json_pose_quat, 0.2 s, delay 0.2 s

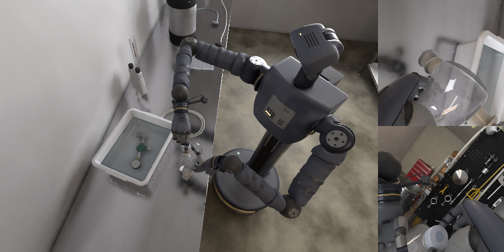R 526 -113 1162, 28 43 -86, 43 74 51, 21, tips 16 22 124, 15 71 125, 7 45 63, -10 42 56, -22 42 51. L 512 -114 1065, 13 -99 -11, -47 -16 87, 73, tips 15 -3 124, 21 -90 125, 4 -92 125, -13 -93 122, -28 -90 109. Camera 762 238 1945, -32 -45 -83, -82 57 1
{"right": {"position": [0.526, -0.113, 1.162], "rotation": [0.080, 0.255, 0.930, 0.251], "gripper": 0.021, "thumb": [0.016, 0.022, 0.124], "index": [0.015, 0.071, 0.125], "middle": [0.007, 0.045, 0.063], "ring": [-0.010, 0.042, 0.056], "little": [-0.022, 0.042, 0.051]}, "left": {"position": [0.512, -0.114, 1.065], "rotation": [0.634, 0.731, -0.142, 0.209], "gripper": 0.073, "thumb": [0.015, -0.003, 0.124], "index": [0.021, -0.090, 0.125], "middle": [0.004, -0.092, 0.125], "ring": [-0.013, -0.093, 0.122], "little": [-0.028, -0.090, 0.109]}}

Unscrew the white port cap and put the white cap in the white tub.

{"right": {"rotation": [0.142, 0.003, 0.965, 0.220], "gripper": 0.006, "thumb": [0.016, 0.042, 0.119], "index": [0.017, 0.050, 0.120], "ring": [-0.011, 0.043, 0.056], "little": [-0.022, 0.041, 0.051]}, "left": {"position": [0.509, -0.110, 1.067], "rotation": [0.635, 0.738, -0.162, 0.161], "gripper": 0.058, "thumb": [0.017, -0.036, 0.121], "index": [0.020, -0.072, 0.124], "middle": [0.004, -0.081, 0.124], "ring": [-0.013, -0.087, 0.122], "little": [-0.027, -0.089, 0.110]}}
